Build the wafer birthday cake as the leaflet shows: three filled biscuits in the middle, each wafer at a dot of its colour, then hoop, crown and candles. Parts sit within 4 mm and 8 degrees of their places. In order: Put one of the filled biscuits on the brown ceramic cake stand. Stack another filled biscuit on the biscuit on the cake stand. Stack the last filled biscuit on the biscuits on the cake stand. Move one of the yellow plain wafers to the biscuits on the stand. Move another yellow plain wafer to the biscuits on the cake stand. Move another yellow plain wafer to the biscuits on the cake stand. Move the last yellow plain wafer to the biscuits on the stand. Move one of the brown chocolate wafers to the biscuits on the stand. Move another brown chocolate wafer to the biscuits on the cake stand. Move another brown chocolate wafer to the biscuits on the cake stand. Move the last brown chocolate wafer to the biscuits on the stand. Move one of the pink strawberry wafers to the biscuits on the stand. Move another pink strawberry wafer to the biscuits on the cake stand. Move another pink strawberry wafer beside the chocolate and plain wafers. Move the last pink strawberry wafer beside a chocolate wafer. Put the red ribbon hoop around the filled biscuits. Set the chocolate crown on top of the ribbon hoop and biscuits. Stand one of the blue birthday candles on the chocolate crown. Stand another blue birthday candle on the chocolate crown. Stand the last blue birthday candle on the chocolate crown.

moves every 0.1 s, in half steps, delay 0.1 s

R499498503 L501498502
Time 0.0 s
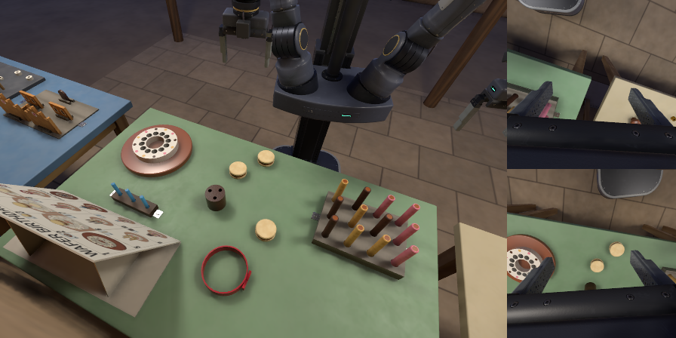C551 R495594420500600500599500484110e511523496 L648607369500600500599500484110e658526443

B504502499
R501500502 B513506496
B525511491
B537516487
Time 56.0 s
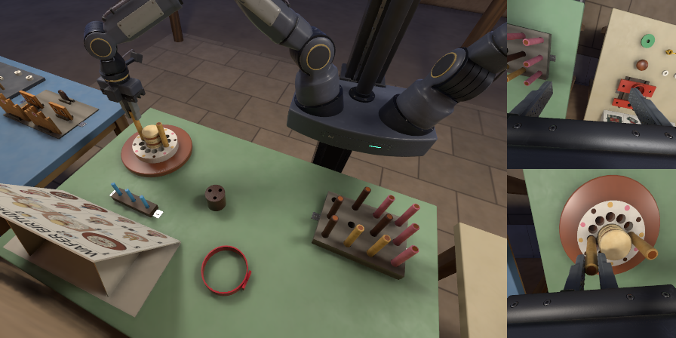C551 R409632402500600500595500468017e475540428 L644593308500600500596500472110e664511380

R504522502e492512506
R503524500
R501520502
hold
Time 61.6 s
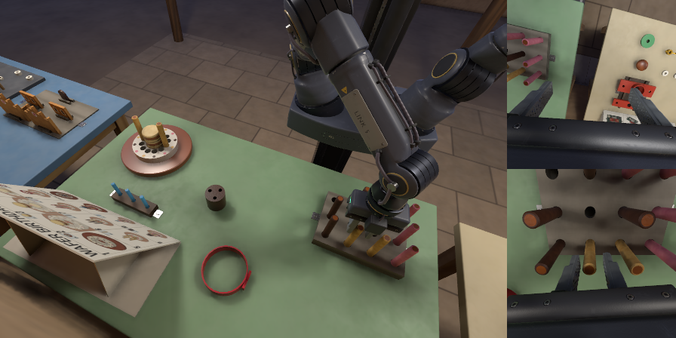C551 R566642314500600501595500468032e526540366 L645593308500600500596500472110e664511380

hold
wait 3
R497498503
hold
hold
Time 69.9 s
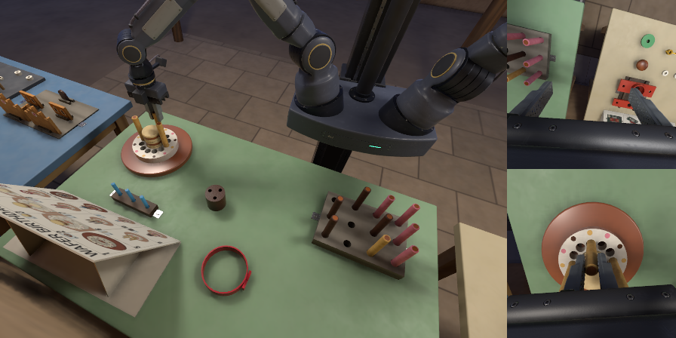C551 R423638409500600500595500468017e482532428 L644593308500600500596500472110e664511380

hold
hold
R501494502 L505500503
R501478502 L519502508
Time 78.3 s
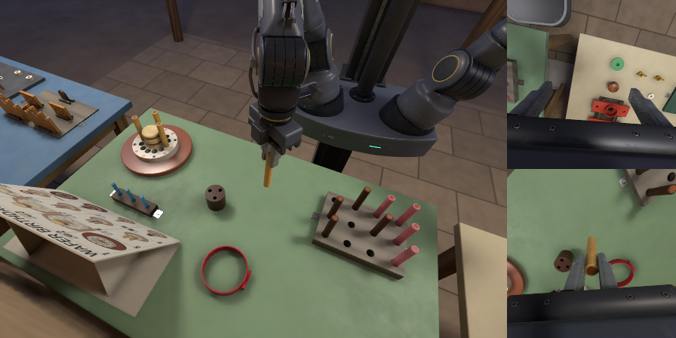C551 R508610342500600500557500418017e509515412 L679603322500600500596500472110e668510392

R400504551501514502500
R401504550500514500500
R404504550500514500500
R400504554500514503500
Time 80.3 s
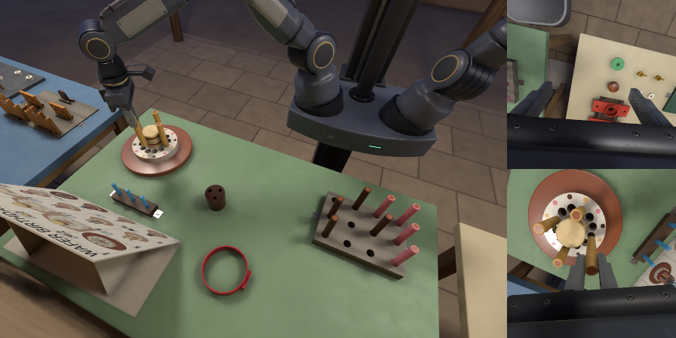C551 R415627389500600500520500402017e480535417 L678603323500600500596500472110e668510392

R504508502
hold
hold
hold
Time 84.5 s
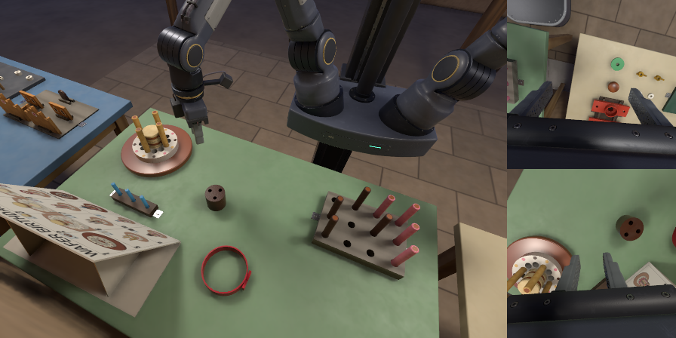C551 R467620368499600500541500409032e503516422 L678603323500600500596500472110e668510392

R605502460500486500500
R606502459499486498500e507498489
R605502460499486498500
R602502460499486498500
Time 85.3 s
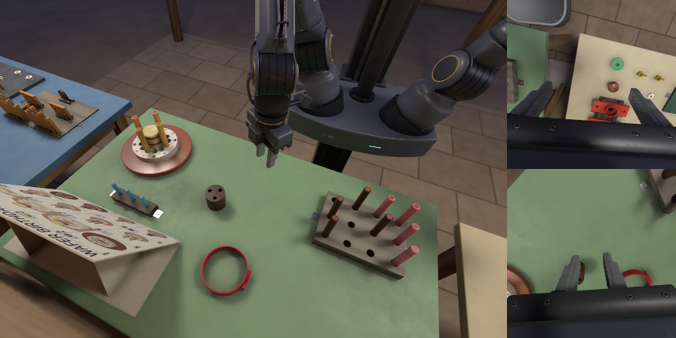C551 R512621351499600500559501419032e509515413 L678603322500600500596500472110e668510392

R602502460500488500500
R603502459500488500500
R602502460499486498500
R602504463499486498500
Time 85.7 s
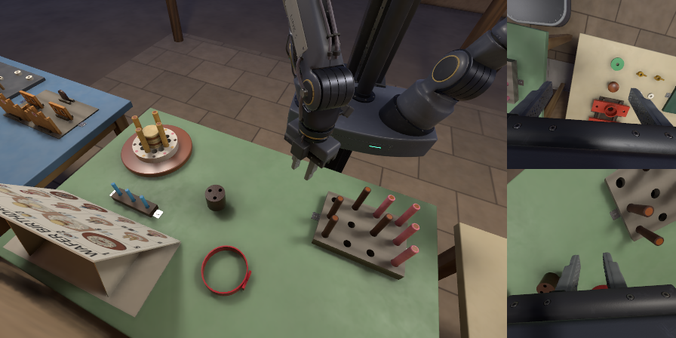C551 R534622342499600500566501425032e514516401 L679603322500600500596500472110e668510392

R593514465499490498500
R581532469499494498500
R553560480500496500500e525532436
R525580492
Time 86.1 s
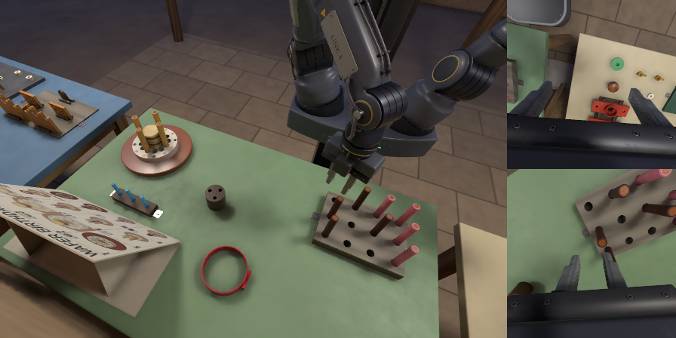C551 R555626335500600500572500430032e522520388 L679603322500600500596500472110e668510392

R507576499
R501554502499500498500
R500528503
R497508503
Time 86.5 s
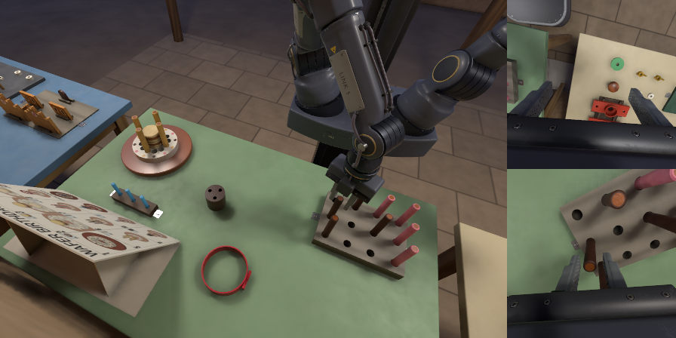C551 R558641333499600500572501431032e526527378 L679603322500600500596500472110e668510392

hold
hold
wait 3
R497500503
hold
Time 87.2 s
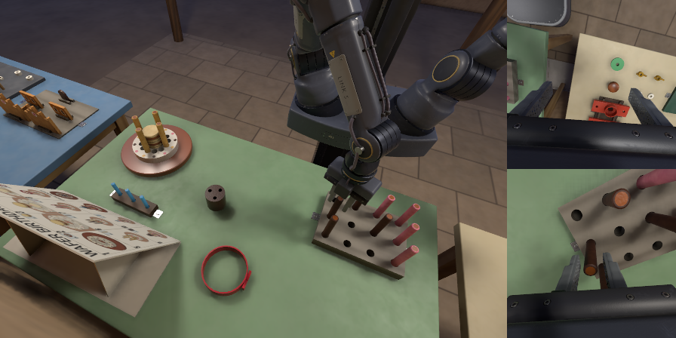C551 R558642333500600500572500431032e525527377 L679603322500600500596500472110e668510392

hold
hold
R500498503500500500483
hold
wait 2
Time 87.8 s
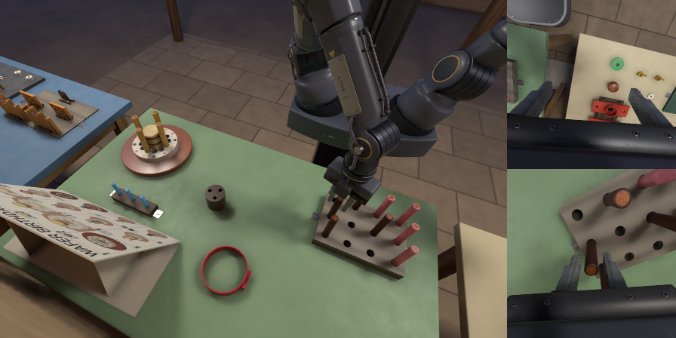C551 R558642333500600500572500431025e525527377 L679603322500600500596500472110e668510392

hold
hold
R498488504
R498470504
R495450504
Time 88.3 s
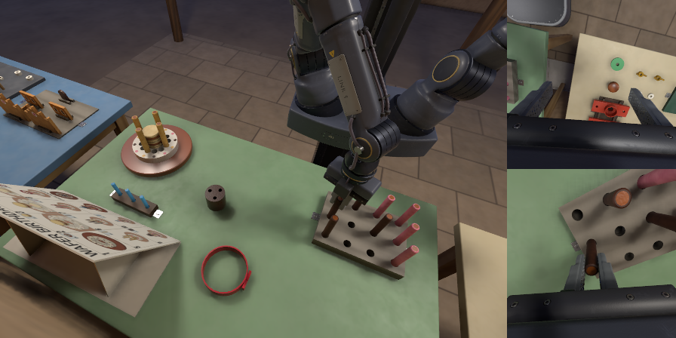C551 R558641333500600500572500431017e525527378 L679603322500600500596500472110e668510392

R491434505
R469436513
R438454525500504500500
R414472537500506500500
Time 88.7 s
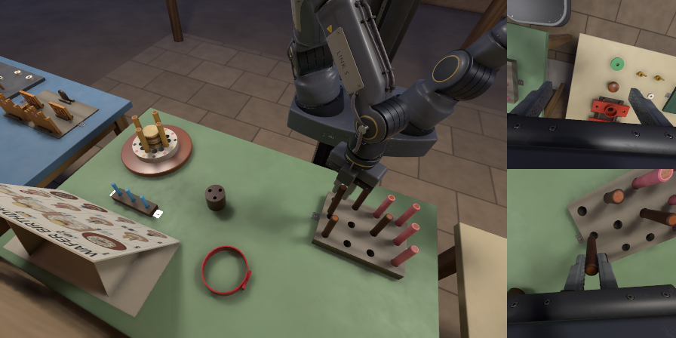C551 R555629334500600500572500431017e522521386 L679603322500600500596500472110e668510392

R404480540500510500500
R398482543500512500500
R395482542500514500500
R395480542500514500500
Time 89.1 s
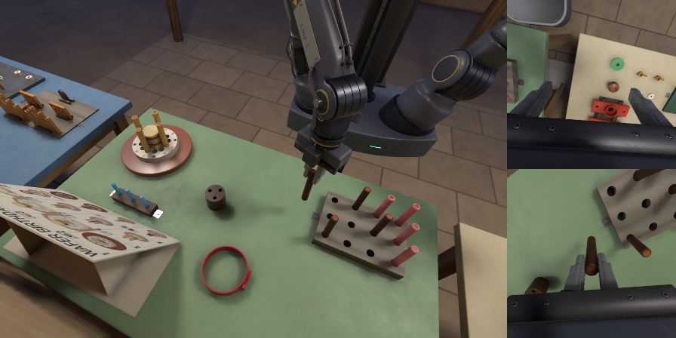C551 R535624342500600500567500426017e514517400 L679603322500600500596500472110e668510392

R395480542500514500500
R399482544501514502500
R398482543501514502500
R399480541500514500500
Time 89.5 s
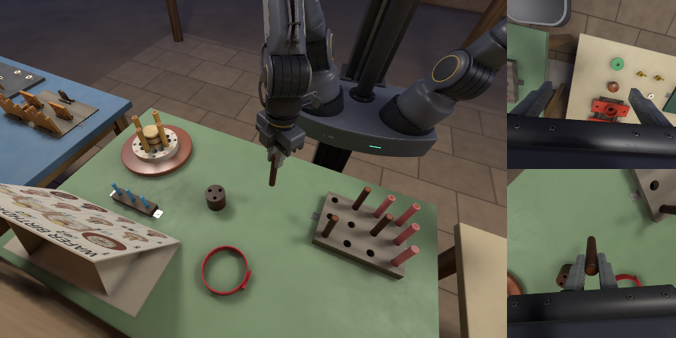C551 R513620351500600500559500419017e509514413 L678603323500600500596500472110e668510392

R395480542500514500500
R395480542501514502500
R398482543501514502500
R399480541500514500500
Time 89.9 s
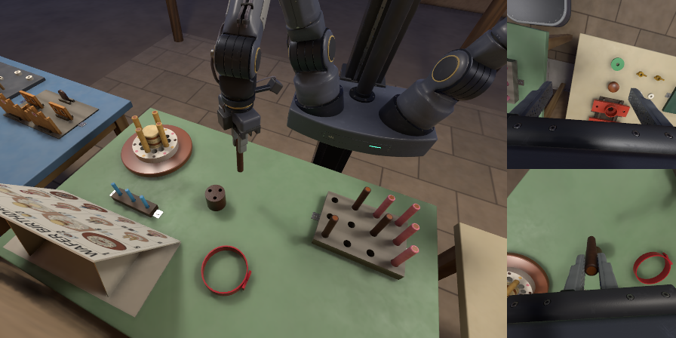C551 R490616359500600500551500414017e507513422 L678603323500600500596500472110e668510392

R398480543500514500500
R399482541500514500500
R396482544500514503500
R398480543500514503500e476512502
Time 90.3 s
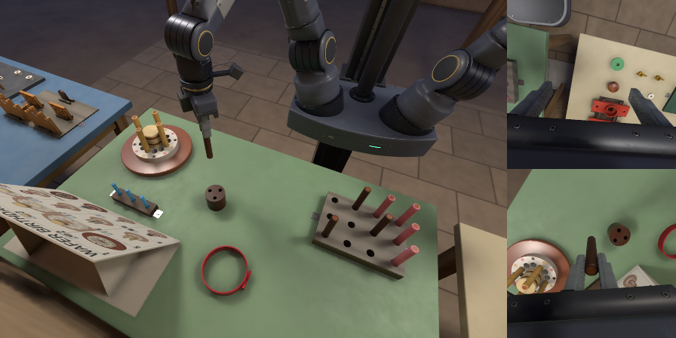C551 R468612368501600500541500409017e505514424 L678603323500600500596500472110e668510392

R398480543500514500500
R398480543500514500500
R398482543501514502500
R398484543501514502500
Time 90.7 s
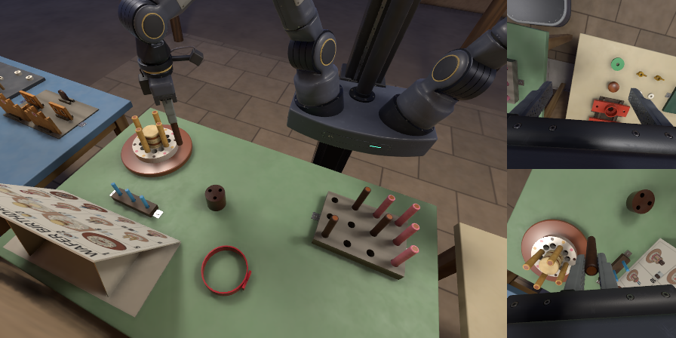C551 R446608376501600500532500405017e500517423 L678603323500600500596500472110e668510392

R404490540498514501500
R418510539498512501500
R443542531500508500500
R467572522501506502500
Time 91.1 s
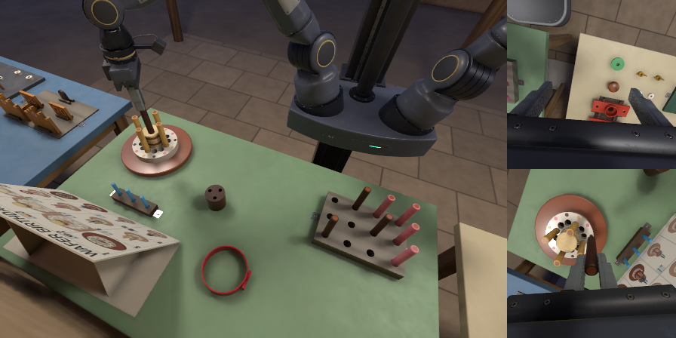C551 R426607384500600500522500403017e491524420 L678603323500600500596500472110e668510392

R486594517
R497590513
R500572510
R502542506
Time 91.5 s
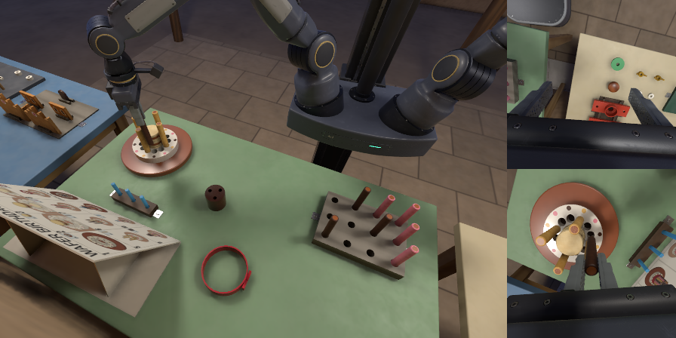C551 R421625388500600500520500402017e484531417 L678603323500600500596500472110e668510392

hold
hold
R501496502
hold
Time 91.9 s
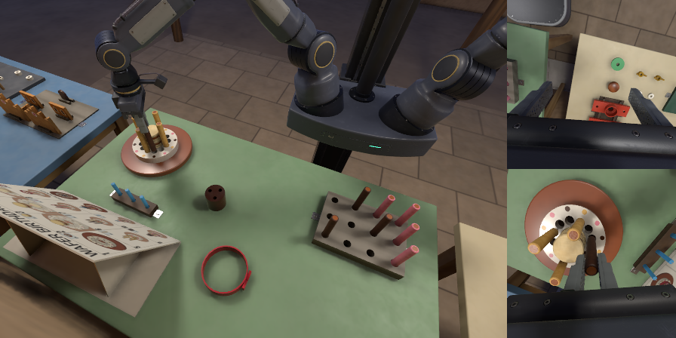C551 R421631388500600500520500402017e483532417 L678603323500600500596500472110e668510392

hold
hold
R503498500
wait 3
R501502502
R501508502
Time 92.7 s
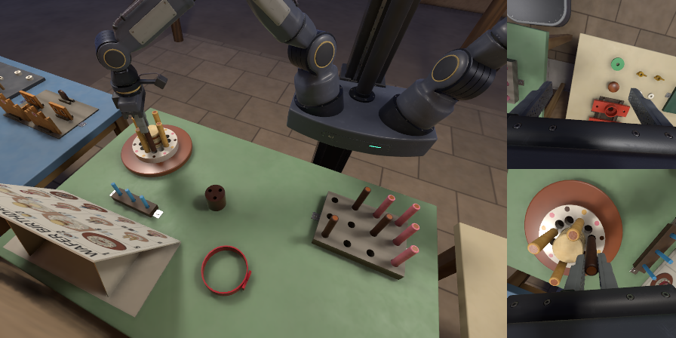C551 R421631388500600500520500402017e483532416 L678603323500600500596500472110e668510392

R501512502
R501512502
R501516502
R503522500
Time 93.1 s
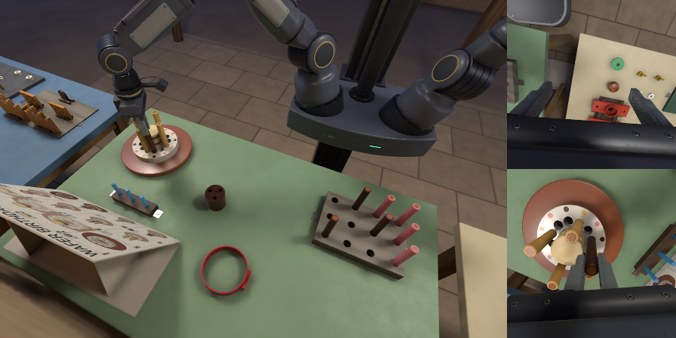C551 R421634388500600500520500402017e482533416 L678603323500600500596500472110e668510392

R503522500
R501518502
R500510503
R501504502
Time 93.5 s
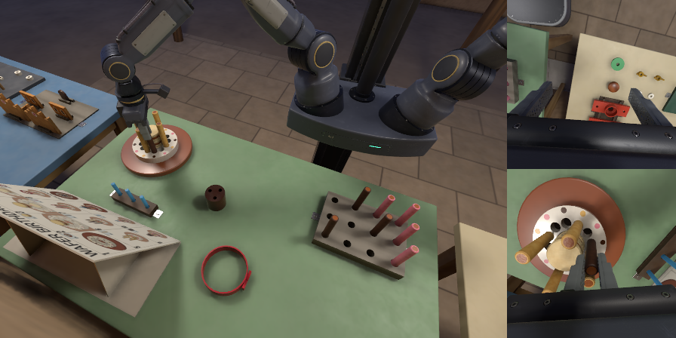C551 R421638388500600500520500402017e480535415 L678603323500600500596500472110e668510392

hold
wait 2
R501498502499500498515
hold
hold
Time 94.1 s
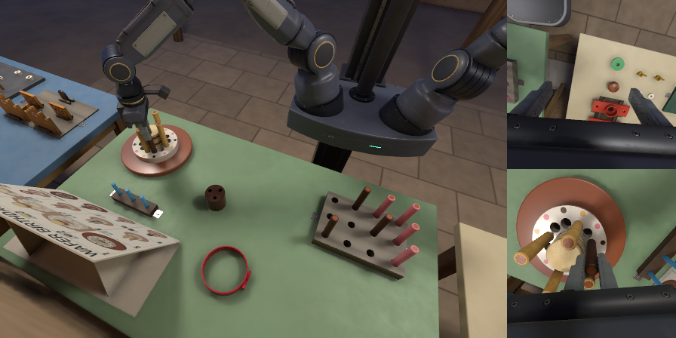C551 R421638388500600500520500402017e480536415 L678603323500600500596500472110e668510392

hold
hold
hold
R501496502
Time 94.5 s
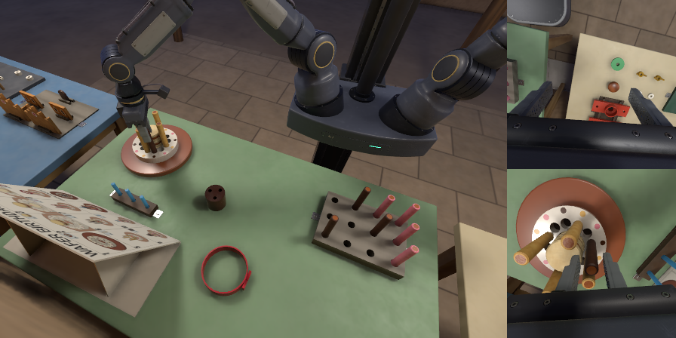C551 R421638388500600500520500402032e480536415 L678603323500600500596500472110e668510392

R501480502
R503456500
R506428501
R512414495
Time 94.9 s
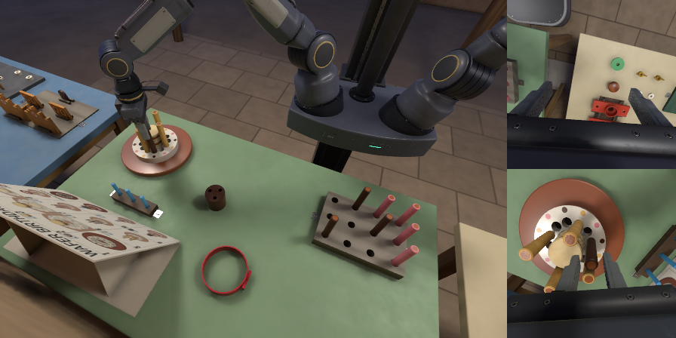C551 R421634388500600500520500402032e481534416 L678603323500600500596500472110e668510392

R533426483500498500500
R558450470500494500500
R579478461500492500500
R593492452500490500500
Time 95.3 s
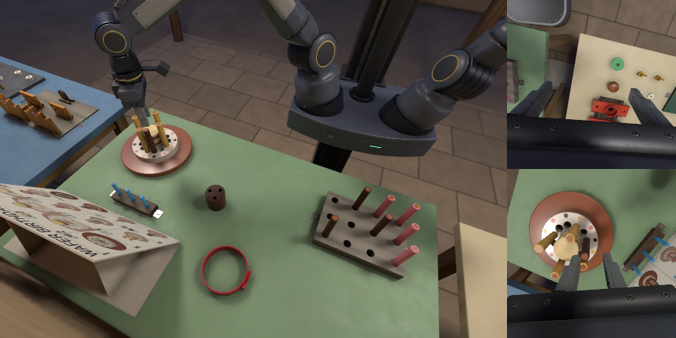C551 R427620385500600500522500402032e489526418 L678603323500600500596500472110e668510392

R599500450500488500500
R599502450500488500500
R599502450500488500500
R596502450500488500500
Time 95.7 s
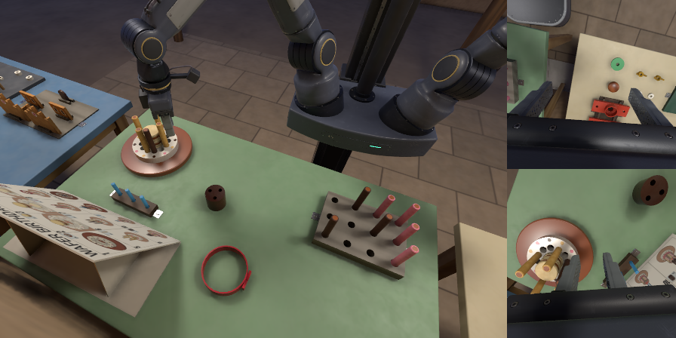C551 R448619374500600500529500404032e497519419 L678603322500600500596500472110e668510392

R596500450500488500500
R599502450499488498500
R597502451500488497500
R599502450500488500500
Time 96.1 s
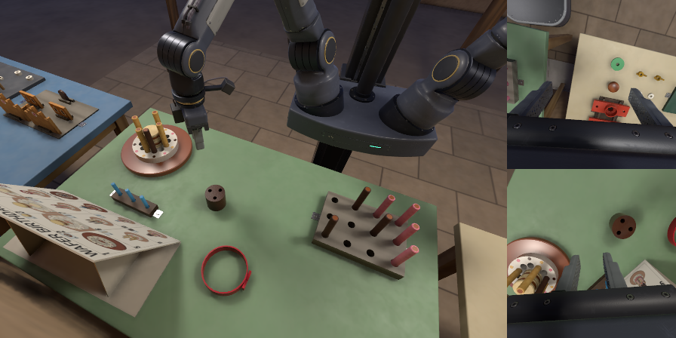C551 R468620363499600500538500407032e503516418 L678603322500600500596500472110e668510392

R597502448500488500500e508500481
R597502448499488498500
R593502452499488498500
R596502452500488500500
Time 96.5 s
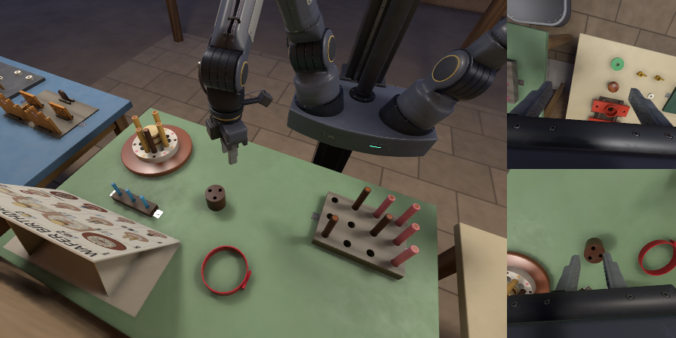C551 R489621352500600500546500411032e505516414 L678603322500600500596500472110e668510392

R599502450500488500500
R594502451499488498500
R596502450499488498500
R594502451500488500500
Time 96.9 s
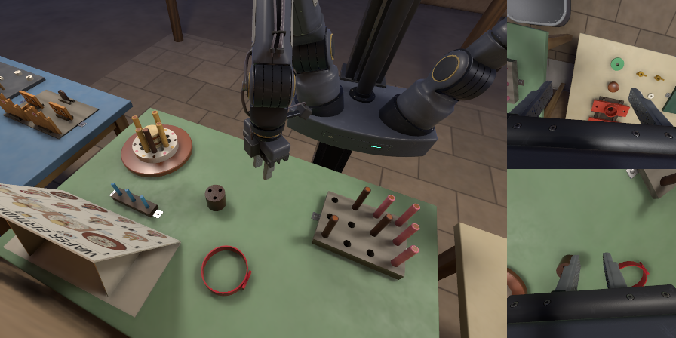C551 R510621341500600500554500416032e509517405 L678603322500600500596500472110e668510392

R596502450500488500500
R596502452499488498500
R596502452499490498500
R593504452500490500500
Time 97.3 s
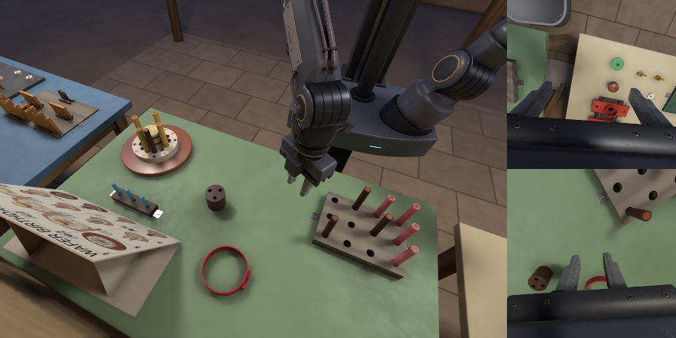C551 R531622331500600500561500421032e515519394 L679603322500600500596500472110e668510392

R585516456500492500500
R570534463499494498500
R546560477e520536445
R522580489e511540450
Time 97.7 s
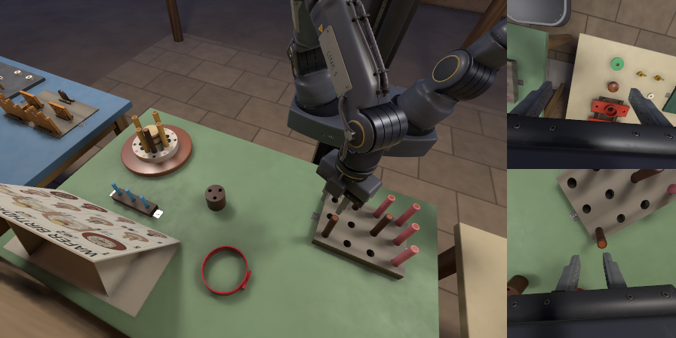C551 R549626321500600500565501424032e524524382 L679603322500600500596500472110e668510392

R504572499e505534462
R500554503
R497528503
hold
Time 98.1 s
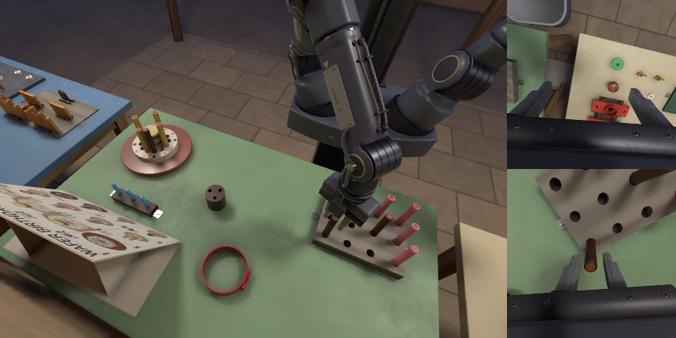C551 R552641320500600500566500425032e525531373 L679603322500600500596500472110e668510392

hold
hold
R500498503
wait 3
R497498503500500500483
hold
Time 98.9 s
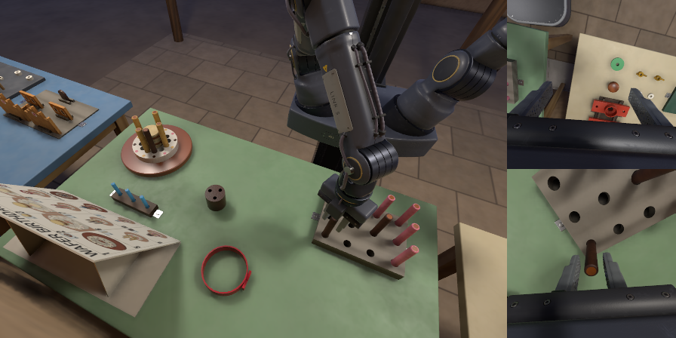C551 R552642320500600500566500425032e525531373 L679603322500600500596500472110e668510392

hold
hold
hold
hold
hold
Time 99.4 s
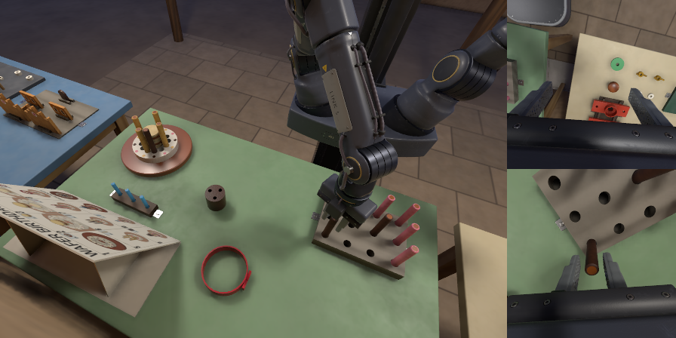C551 R552642320500600500566500425031e525531373 L679603322500600500596500472110e668510392

hold
hold
hold
R500488503
R500470503
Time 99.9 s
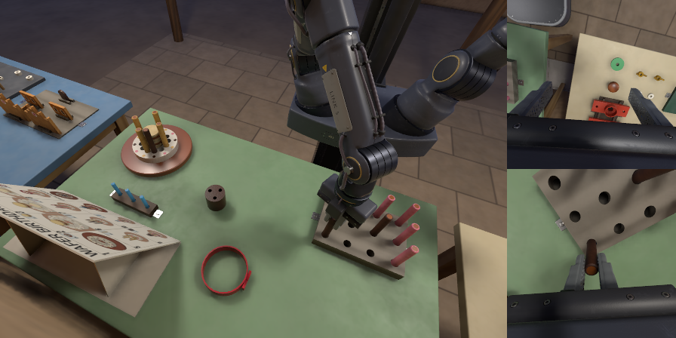C551 R552642320500600500566500425017e525531373 L679603322500600500596500472110e668510392

R498446504
R491426508
R472424520
R447446539500502500500
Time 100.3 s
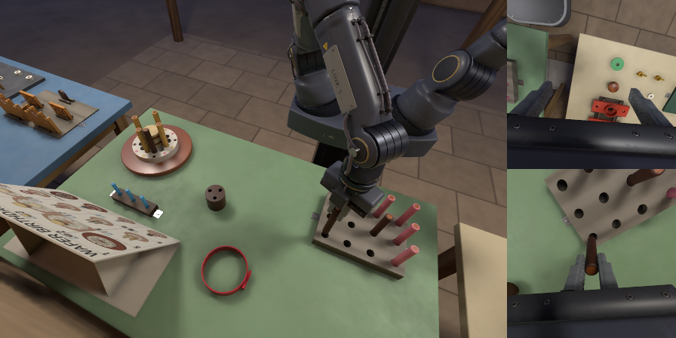C551 R550629321500600500566500425017e524527378 L679603322500600500596500472110e668510392

R424466555500504500500
R413476564500508500500
R410478567500510500500
R408480568501510502500
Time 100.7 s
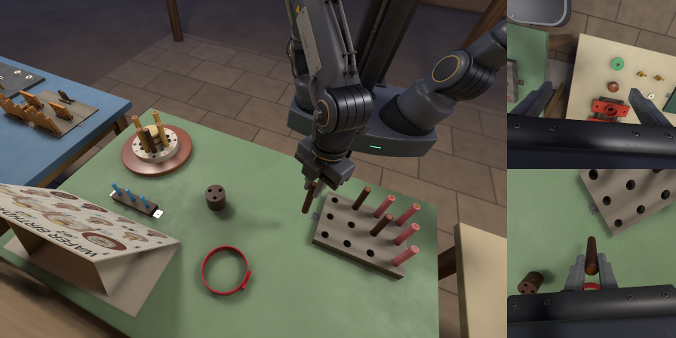C551 R534622332500600499562499422017e517519392 L679603322500600500596500472110e668510392

R408480565501510502500
R407480566500510500500
R407480566500510500500
R410480567502510499500
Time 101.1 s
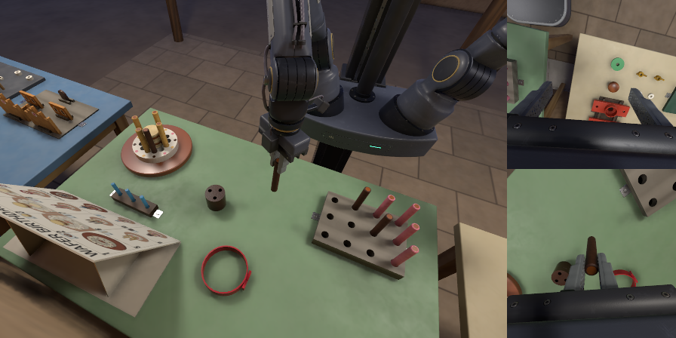C551 R514618345500600499557499418017e511515408 L678603322500600500596500472110e668510392

R408480568503510500500
R410480564501510502500
R410480564501510502500
R407478566500512500500
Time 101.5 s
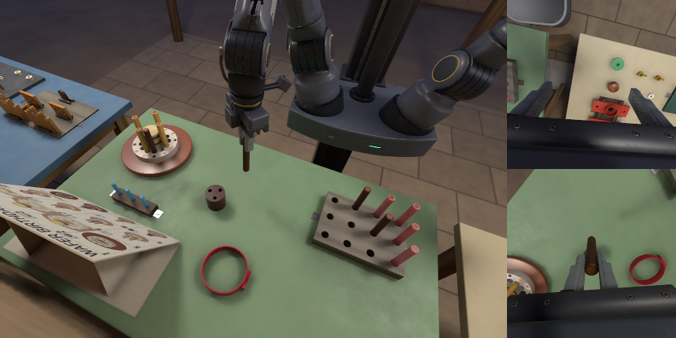C551 R495614359500600500550500414017e509512422 L678603322500600500596500472110e668510392

R408478568500512500500
R408480568500510500500
R408480565501510502500
R408480565501510502500
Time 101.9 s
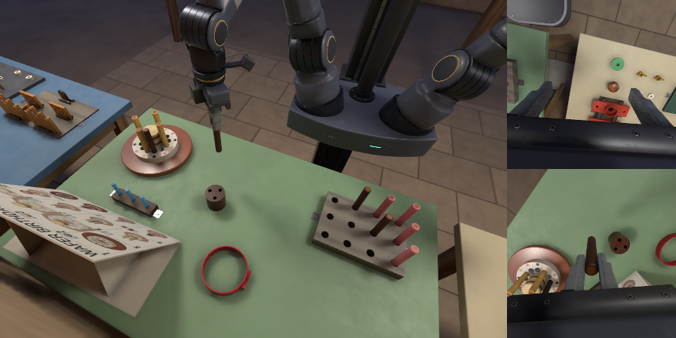C551 R475610373501600500543500410017e510511430 L678603323500600500596500472110e668510392

R410480567501510502500
R408480568500512500500
R411480565498510501500
R411480565498510501500
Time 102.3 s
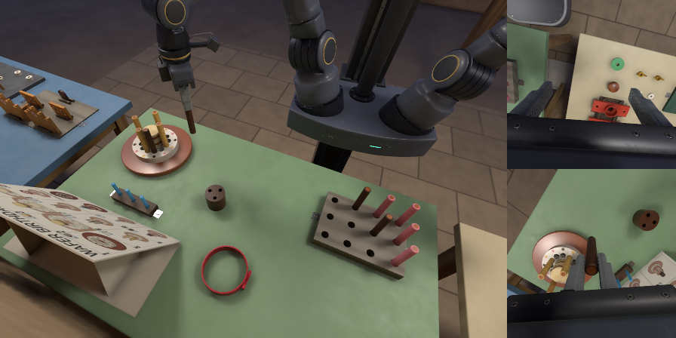C551 R455606386501600500536500407017e509512431 L678603322500600500596500472110e668510392

R410480567501510502500
R408480568501510502500
R411480565500510500500
R410480567500512500500
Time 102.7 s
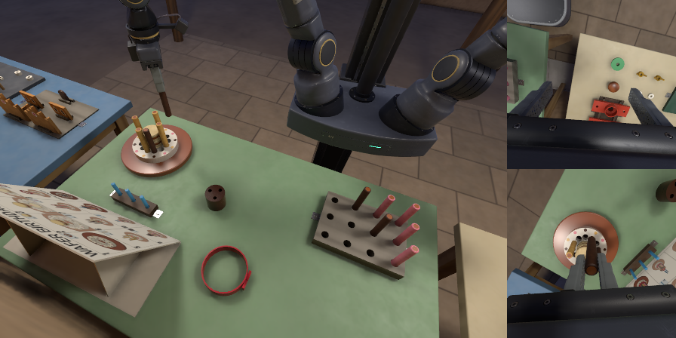C551 R435601400500600500529500404017e504514429 L678603322500600500596500472110e668510392

R417492560501510502500e450532489
R430510550501508502500
R451542532500508500500
R475576513498506501500
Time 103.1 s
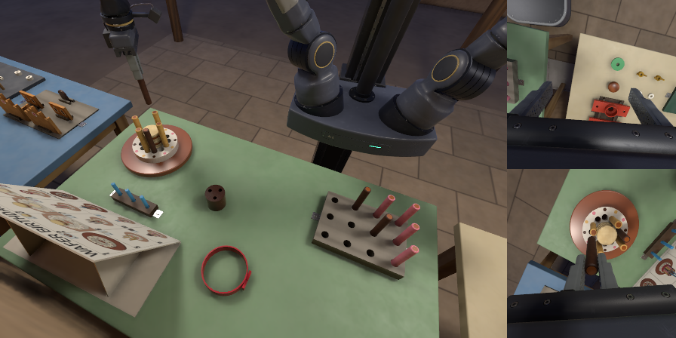C551 R419602411500600500522500402017e494521426 L678603323500600500596500472110e668510392

R493598498500504503500
R502604493
R504594492
R503574495
